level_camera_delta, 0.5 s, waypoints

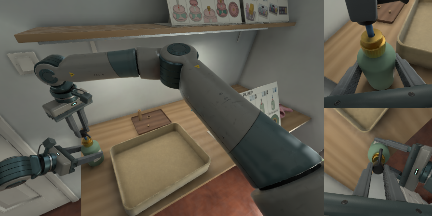R -321 387 369, -10 99 5, -48 0 -88, 25. L -315 521 375, 43 58 69, 85 0 -52, 71. Head -14 36. Camera 586, 0 59 81, 100 0 0

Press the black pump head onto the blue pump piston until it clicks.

R500503500501500501514 L500499499500500500534 E501500
